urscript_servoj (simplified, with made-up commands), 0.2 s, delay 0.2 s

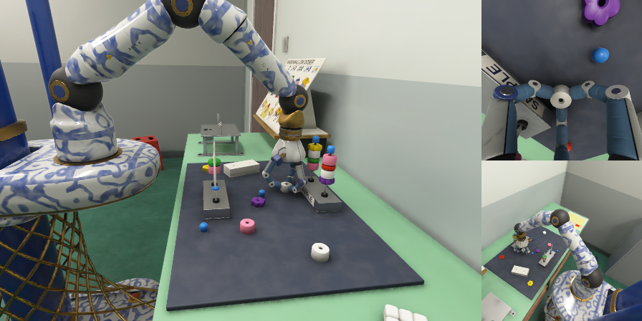R joints 19 52 20 86 -22 46 -106, 589 -54 19, 0 0 -100, -42 91 0, 26, tips 0 -22 131, 18 10 131, -18 10 131. Torso joints 507. Base. Camera 361 -712 353, 14 93 -35, 99 -14 2
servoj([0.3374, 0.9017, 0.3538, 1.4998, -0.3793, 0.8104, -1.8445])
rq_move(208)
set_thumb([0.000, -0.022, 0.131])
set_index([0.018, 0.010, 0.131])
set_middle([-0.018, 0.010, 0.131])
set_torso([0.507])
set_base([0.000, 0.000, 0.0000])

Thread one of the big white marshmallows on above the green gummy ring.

servoj([0.3653, 0.7954, 0.3800, 1.5674, -0.3557, 0.8493, -1.8527])
rq_move(235)
set_thumb([0.000, -0.017, 0.130])
set_index([0.012, 0.007, 0.128])
set_middle([-0.012, 0.007, 0.129])
set_base([0.000, 0.000, -0.0001])
